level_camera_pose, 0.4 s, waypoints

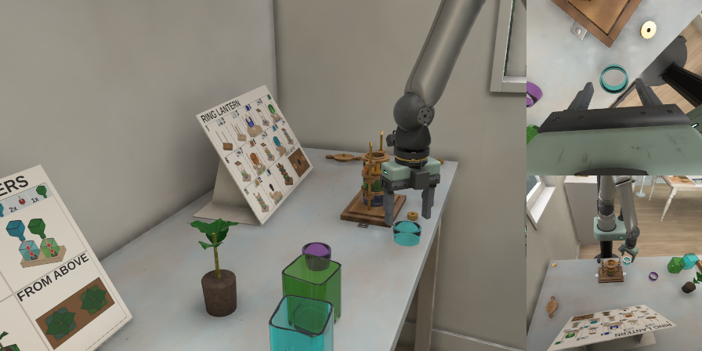R 283 432 880, 0 100 0, 97 0 26, 78. Base. Camera 489, -2 34 94, 100 6 0
R571608470500600500597500526078 B500500500

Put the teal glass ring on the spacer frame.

R571616470500600500597500526078
